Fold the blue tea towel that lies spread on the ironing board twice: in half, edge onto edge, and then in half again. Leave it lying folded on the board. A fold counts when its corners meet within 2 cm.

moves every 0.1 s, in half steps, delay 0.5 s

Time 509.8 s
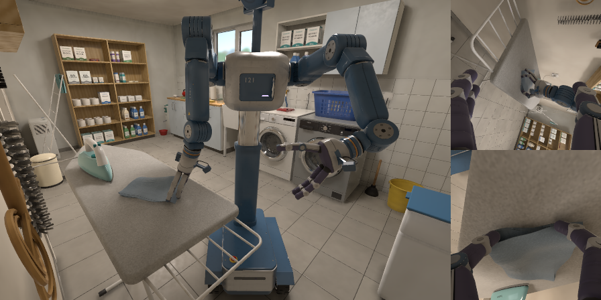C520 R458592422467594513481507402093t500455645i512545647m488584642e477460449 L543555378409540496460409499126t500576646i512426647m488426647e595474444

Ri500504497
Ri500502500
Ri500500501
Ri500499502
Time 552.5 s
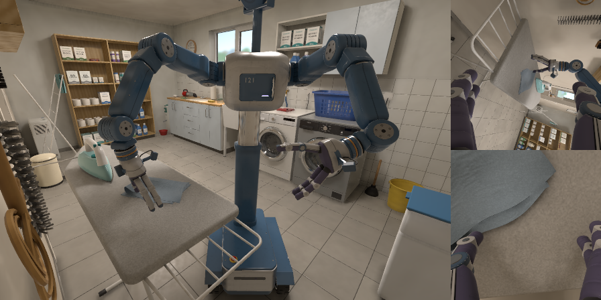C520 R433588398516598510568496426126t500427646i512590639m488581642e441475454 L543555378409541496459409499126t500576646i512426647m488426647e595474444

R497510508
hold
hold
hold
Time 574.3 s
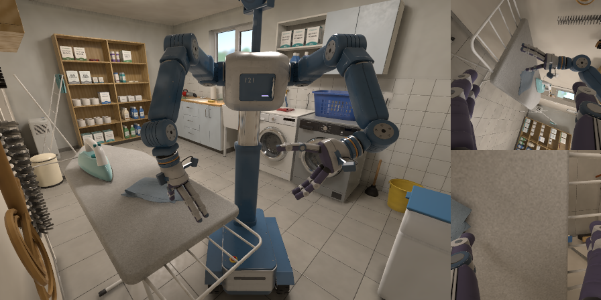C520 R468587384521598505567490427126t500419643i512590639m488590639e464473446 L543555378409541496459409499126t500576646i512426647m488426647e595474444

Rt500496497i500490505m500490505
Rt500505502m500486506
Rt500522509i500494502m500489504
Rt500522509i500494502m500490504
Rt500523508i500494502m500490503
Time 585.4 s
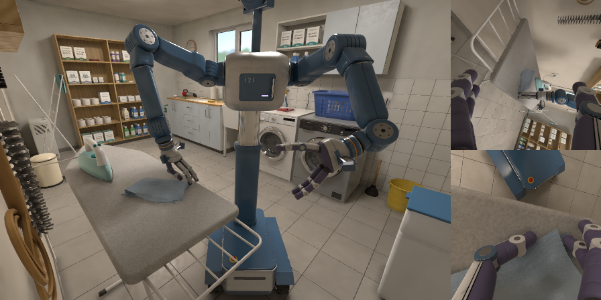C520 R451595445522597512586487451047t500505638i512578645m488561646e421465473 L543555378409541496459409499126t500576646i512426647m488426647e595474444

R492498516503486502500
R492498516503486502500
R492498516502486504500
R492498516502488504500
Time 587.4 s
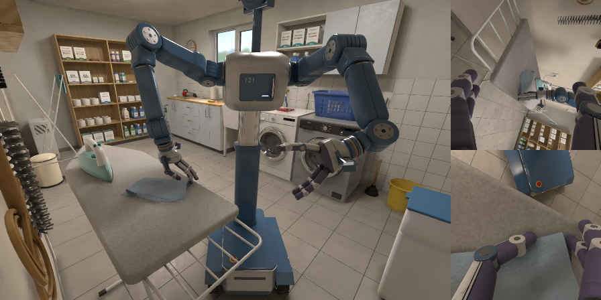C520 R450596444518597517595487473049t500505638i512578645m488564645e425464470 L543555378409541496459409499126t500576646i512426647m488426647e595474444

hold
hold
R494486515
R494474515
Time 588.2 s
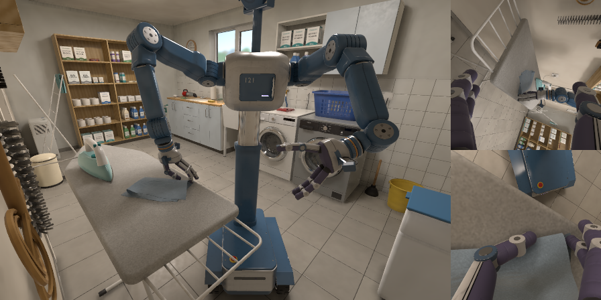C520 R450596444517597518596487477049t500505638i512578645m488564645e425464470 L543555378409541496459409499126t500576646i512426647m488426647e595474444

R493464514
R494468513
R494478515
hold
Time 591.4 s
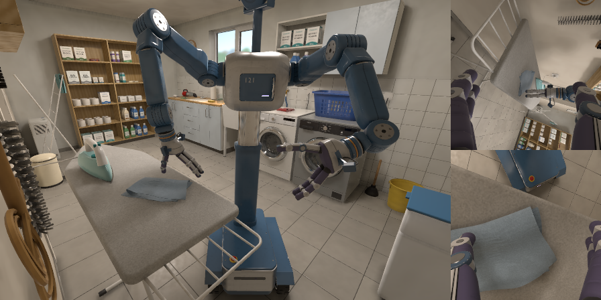C520 R456582430518597515590490457126t500420643i512589639m488589639e438454465 L543555378409541496459409499126t500576646i512426647m488426647e595474444

R524492451499526502500
R523494453497524501500
R523498453498520499500
R521506451498514499500
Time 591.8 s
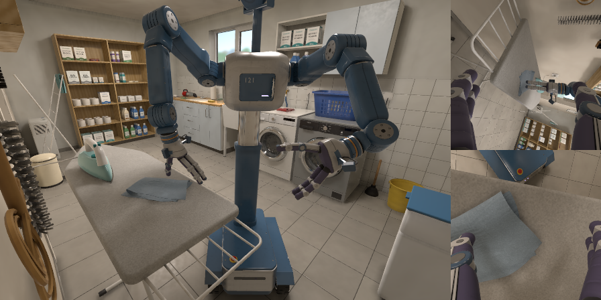C520 R462581419520598510581489443126t500420643i512589639m488589639e448453460 L543555378409541496459409499126t500576646i512426647m488426647e595474444

R520514453
R519518455
R517518458
R515516467
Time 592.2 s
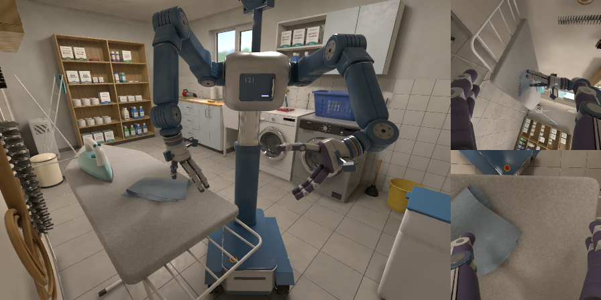C520 R467580408520598505570490430126t500420643i512589639m488589639e457455455 L543555378409541496459409499126t500576646i512426647m488426647e595474444

R512512475
R508508481
R506506487
R505502493
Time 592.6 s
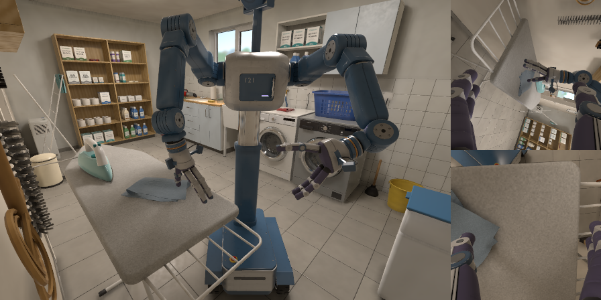C520 R472583397520598505567489427126t500420643i512589639m488589639e464463450 L543555378409541496459409499126t500576646i512426647m488426647e595474444

R500500500
hold
R498498506
R500498507
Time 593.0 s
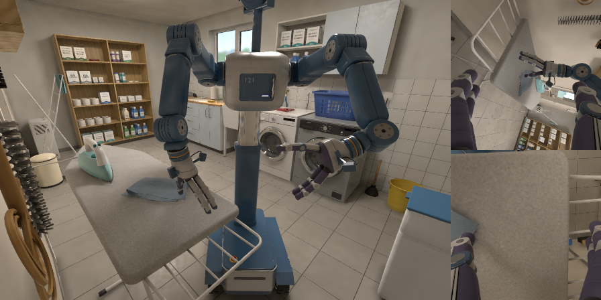C520 R474586391520598505567489427126t500420643i512589639m488589639e467467447 L543555378409541496459409499126t500576646i512426647m488426647e595474444

R501502513
R503508517
R504510519
R504510519
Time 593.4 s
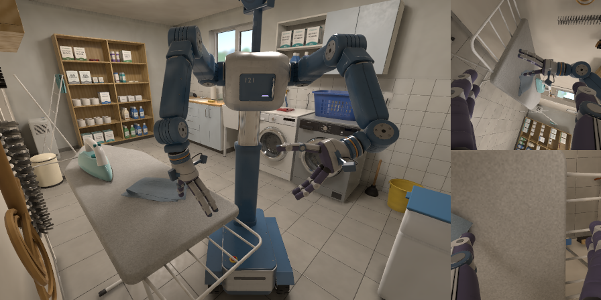C520 R475587390521598504567489427126t500420643i512589639m488589639e467468447 L543555378409541496459409499126t500576646i512426647m488426647e595474444

R503508517
R503506514
R501506513
R500506510
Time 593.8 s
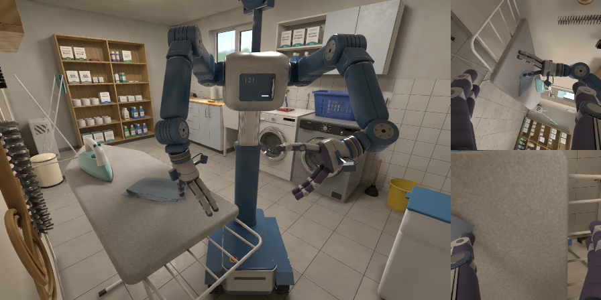C520 R475588392521598504567489427126t500420643i512589639m488589639e467468447 L543555378409541496459409499126t500576646i512426647m488426647e595474444

R501508506
R499508504
R499508504
R499506504
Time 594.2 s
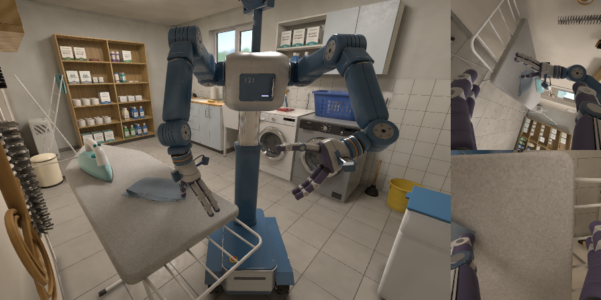C520 R476590394520598504567489427126t500420643i512589639m488589639e467468447 L543555378409541496459409499126t500576646i512426647m488426647e595474444

R499504504
hold
hold
R493504503
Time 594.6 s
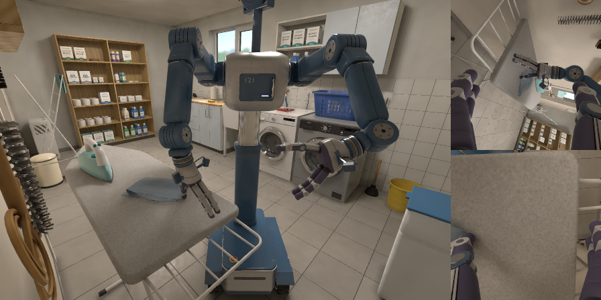C520 R476592395521598504567489427126t500420643i512589639m488589639e467469447 L543555378409541496459409499126t500576646i512426647m488426647e595474444

R488502504
R485502504
R485502504
R487502501
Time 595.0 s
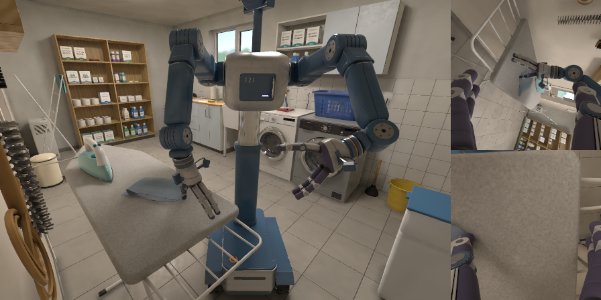C520 R476592395520598505567490427126t500419643i512589639m488589639e468470446 L543555378409540496460409499126t500576646i512426647m488426647e595474444

R488502497
R489502495
R490502493
R493502493t500501500
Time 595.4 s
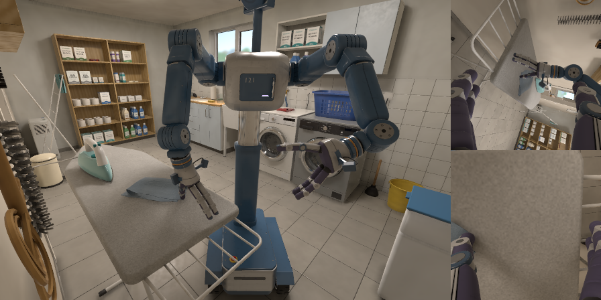C520 R474592395520598505567490426126t500419643i512589639m488589639e466470447 L543555378409540496460409499126t500576646i512426647m488426647e595474444

R493500493
hold
hold
R498500503
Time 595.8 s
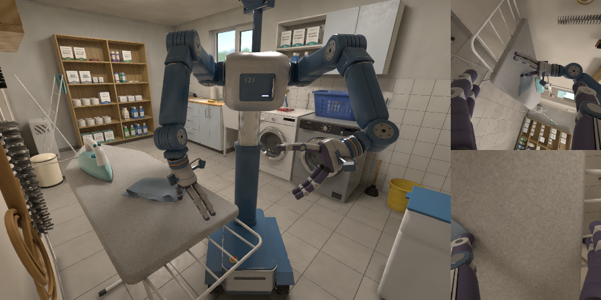C520 R472593393520598505567490426126t500419643i512589639m488589639e465471446 L543555378409540496460409499126t500576646i512426647m488426647e595474444

hold
hold
R496500502
R493500503
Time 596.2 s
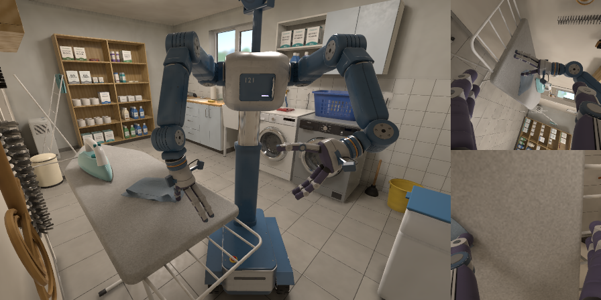C520 R472593392520598505567490426126t500418642i512589639m488589639e465472446 L543555378409540496460409499126t500576646i512426647m488426647e595474444

R491498503
R489498505
R489498505
R491498506
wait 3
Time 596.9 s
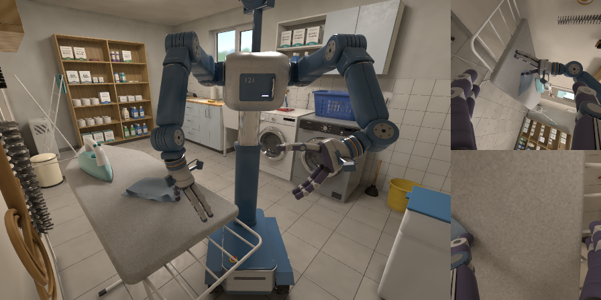C520 R471592392520598505567490426126t500419642i512589639m488589639e464472446 L543555378409540496460409499126t500576646i512426647m488426647e595474444

hold
hold
R498492503
R498484503
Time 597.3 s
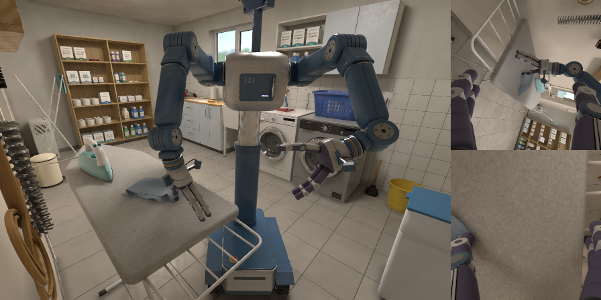C520 R470592392520598505567490427126t500420643i512589639m488589639e463472447 L543555378409540496460409499126t500576646i512426647m488426647e595474444

R496480502
R497480501
R496480499
R497480498
R492484497
R491486496
R487488494
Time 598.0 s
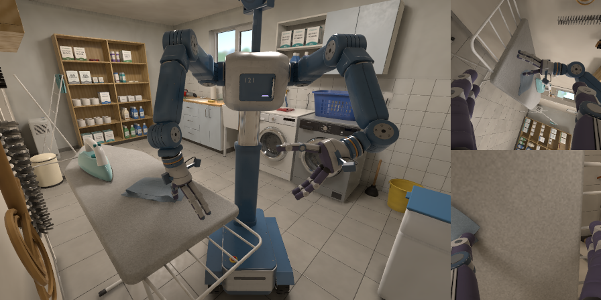C520 R469590392521598504567489427126t500420643i512589639m488589639e463470447 L543555378409541496459409499126t500576646i512426647m488426647e595474444

R487488494
R487492494
R487490494
R487490494
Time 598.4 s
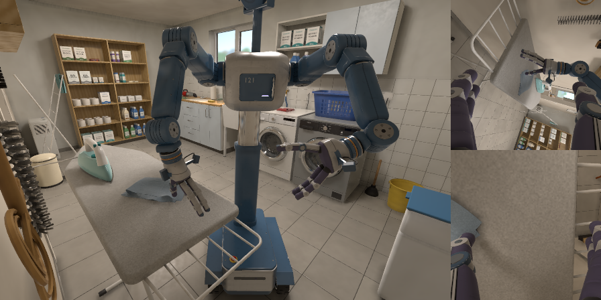C520 R468587390521598504567489427126t500420643i512589639m488589639e462469448 L543555378409541496459409499126t500576646i512426647m488426647e595474444

R487490494
R487490494
R487490494
R487490494
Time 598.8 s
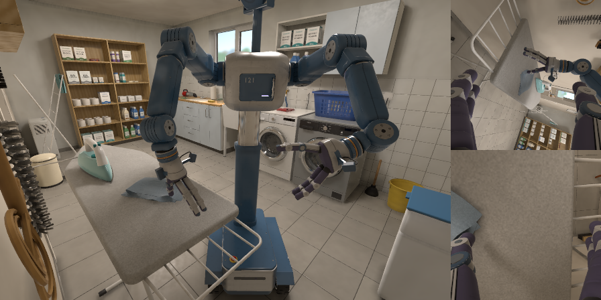C520 R466585388521598504567489427126t500420643i512589639m488589639e461469448 L543555378409541496459409499126t500576646i512426647m488426647e595474444

R488490497
R491492499
R495496504
hold
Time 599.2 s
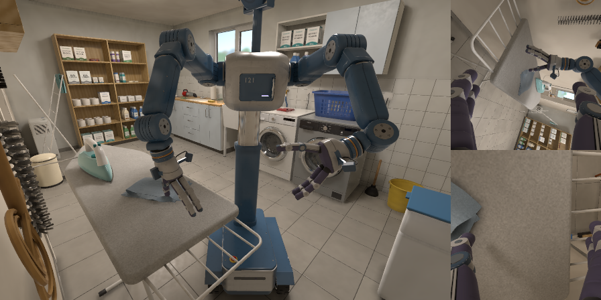C520 R464583385521598504567489427126t500420643i512589639m488589639e460470448 L543555378409541496459409499126t500576646i512426647m488426647e595474444

hold
hold
hold
R499498504
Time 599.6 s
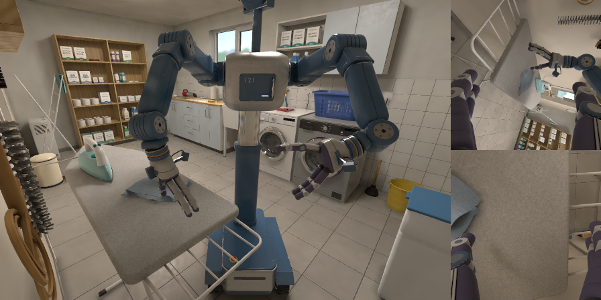C520 R462582384521598504567489427126t500420643i512589639m488589639e459471448 L543555378409541496459409499126t500576646i512426647m488426647e595474444

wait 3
L490530490500490500500
L480564476500480500500
L474586470502476501500
R498498506502500501500 L474588470500474500500
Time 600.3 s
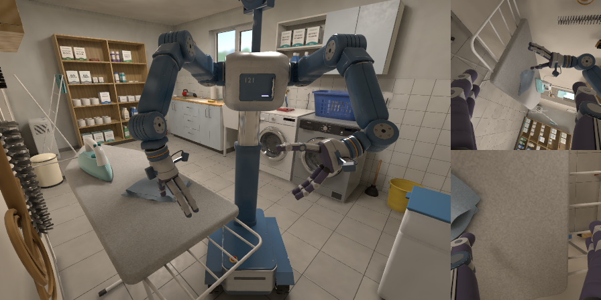C520 R462582383521598504567489427126t500420643i512589639m488589639e460471448 L543555378409541496459409499126t500576646i512426647m488426647e595474444

L476586474501474498500
L476584479503474499500
R500498510 L475586480502474501500
L475580483500476500500
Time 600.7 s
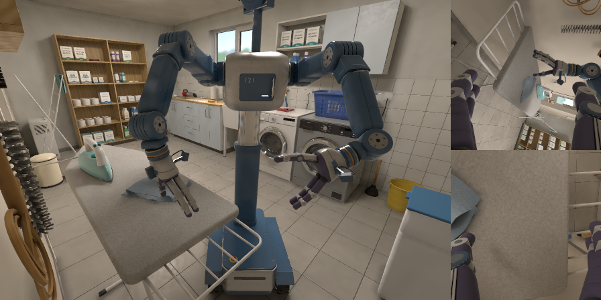C520 R462582383521598504567489427126t500420643i512589639m488589639e460471448 L540566373410541487460409494126t500576646i512426647m488426647e592483442

L483550493500484500500
R499500509 L493516507
hold
hold
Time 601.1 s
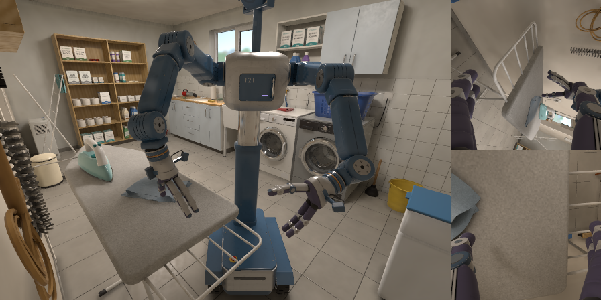C520 R462582383520598504568489427126t500420643i512589639m488589639e460472447 L535584365413541473461409486126t500576646i512426647m488426647e588500442

hold
hold
R472498520502502501500
R445500535503502502500
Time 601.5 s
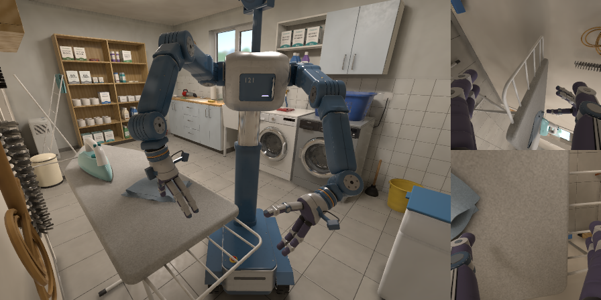C520 R462582383520598505568490427126t500420643i512589639m488589639e460472447 L533590361415540466463409485126t500576646i512426647m488426647e586508443

R428500545504502505500
R428500545504500505500
R430498542504500505500
R434498540504500505500
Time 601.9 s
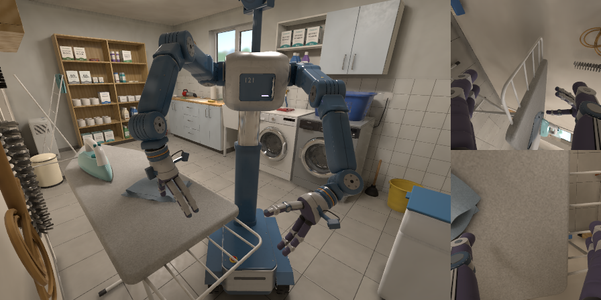C520 R461582384520598505567490427126t500420643i512589639m488589639e459471448 L533589361415540466463408485126t500576646i512426647m488426647e586508443

R446498533
R455498530502502504500
R466498525502502504500
R474496521
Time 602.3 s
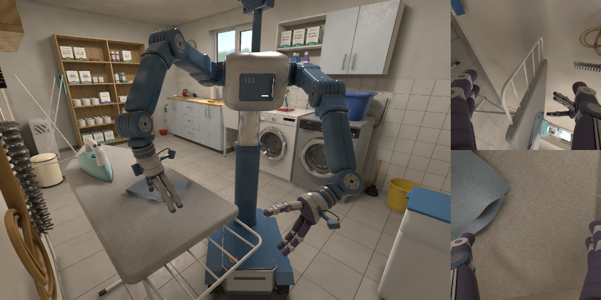C520 R447583392518598507567493426126t500420643i512589639m488589639e449470452 L533589361415540466462409485126t500576646i512426647m488426647e586508443

R484496513 L501506530
R492496509502500501500
hold
hold
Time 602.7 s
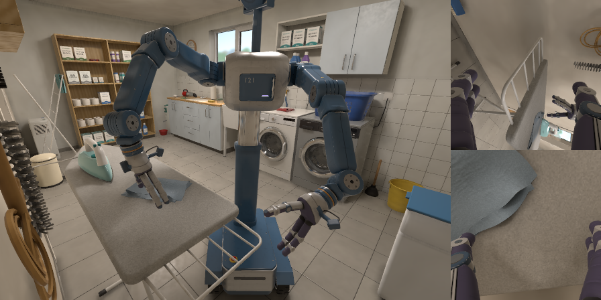C520 R438583397516598509567495426126t500420643i512589639m488589639e443469455 L533589361415540466462409485126t500576646i512426647m488426647e586508443

R493500510
R485502514
R482504516
R482504516
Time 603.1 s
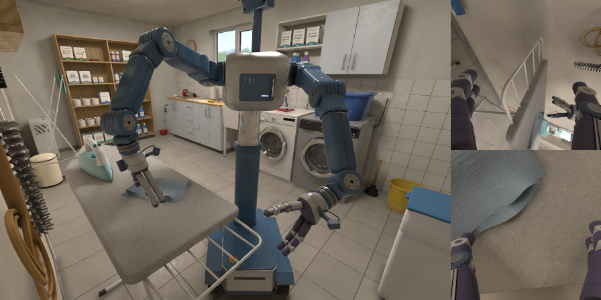C520 R436583398516598510567496426126t500420643i512589639m488589639e442469455 L533590361415540466463409485126t500576646i512426647m488426647e586508443

R482504516
R482504516
R483504515
R483502515
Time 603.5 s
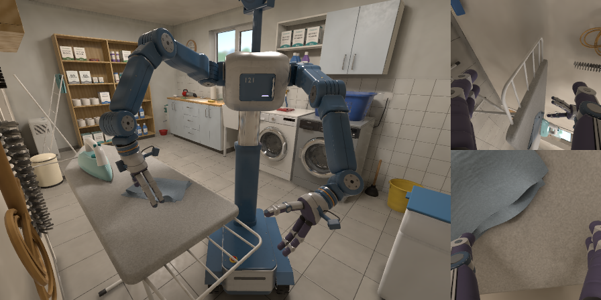C520 R434584399516598510568496426126t500420643i512589639m488589639e441470456 L533590361415540466463409485126t500576646i512426647m488426647e586508443

R483504515
R483504515
R484508513
R485510511
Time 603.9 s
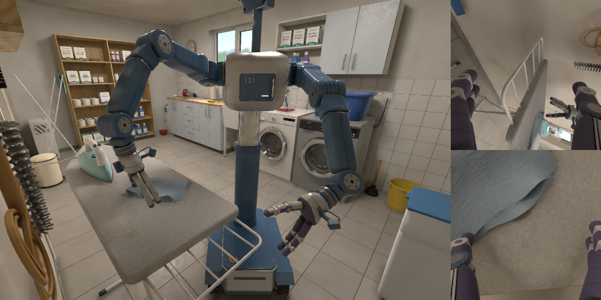C520 R431585400516598510568496426126t500420643i512589639m488589639e438471456 L533590361415540466463409485126t500576646i512426647m488426647e586508443

R488510511
R489508509
R489508509
R489508509
